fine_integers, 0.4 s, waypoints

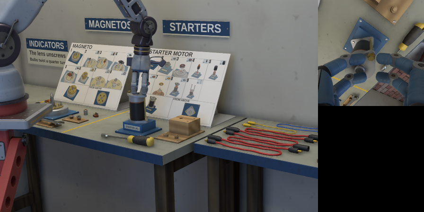R 608 -344 150, -1 10 -99, -99 -10 0, 16, tips 19 -16 131, 18 16 131, -18 16 130, -18 -16 130. Base. Camera -1269 -725 573, 96 16 -24, 15 -99 -4
60827,-34437,14989,-22817,20540,1157,1637,1870,-1596,13051,1842,1641,13070,-1842,1587,13027,-1842,-1572,13020,0,0,0

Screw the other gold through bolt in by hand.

59398,-35327,14901,-29874,8585,1523,1606,1871,-1557,13018,1842,1663,13131,-1842,1612,13041,-1842,-1597,13032,-6,-7,2
